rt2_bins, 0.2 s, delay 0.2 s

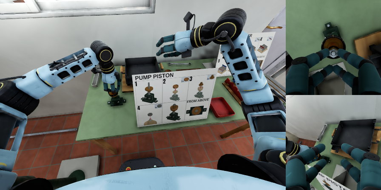R 534 -138 1141, 58 57 -58, 37 -82 -44, 30, tips 19 -23 131, 19 23 131, -19 23 131, -19 -23 131. L 506 111 944, 0 0 -100, 94 -35 0, 12, tips 18 14 130, 19 -14 130, -19 -7 128, -19 6 128. Base. Camera 126 -8 1374, 60 -6 -80, -10 -99 0

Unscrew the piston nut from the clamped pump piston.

0 128 128 128 128 128 128 185 128 128 128 128 128 128 128 128 128 128 128 128 132 128 128 128 128 185 255 128 128 128 128 128 128 128 128 128 128 128 128 128 128 128
